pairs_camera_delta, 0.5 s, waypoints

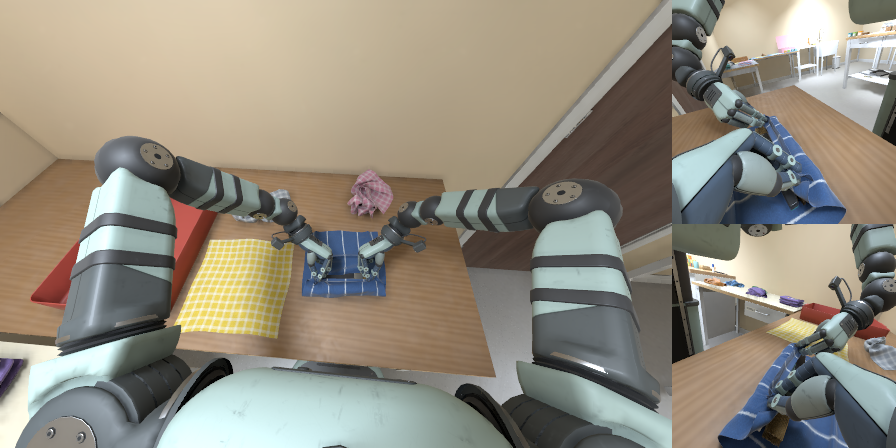R 91 144 617, -5 95 30, -100 -3 -5, 0, tips 12 33 105, 16 42 105, 5 40 106, -9 36 47. L -46 145 616, -5 95 30, -100 -5 -2, 0, tips 11 -32 105, 21 -39 104, 5 -41 106, -8 -36 47. Base. Head 5 55. Camera 639, 0 -57 -82

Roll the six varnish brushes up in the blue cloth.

R: position x=-1 y=+11 z=-7 rotation rx=+0.2 ry=+0.1 rz=-0.1 thumb thumb_x=+3 thumb_y=+23 thumb_z=-10 index index_x=+0 index_y=-12 index_z=-5 middle middle_x=-1 middle_y=-11 middle_z=-7 ring ring_x=+0 ring_y=+0 ring_z=+0 | L: position x=-1 y=+11 z=-7 rotation rx=+0.1 ry=+0.0 rz=+0.0 thumb thumb_x=+4 thumb_y=-23 thumb_z=-10 index index_x=-5 index_y=+9 index_z=-4 middle middle_x=-1 middle_y=+12 middle_z=-7 ring ring_x=+0 ring_y=+1 ring_z=+1 | base forward=+13 left=+1 turn_left=+0.0
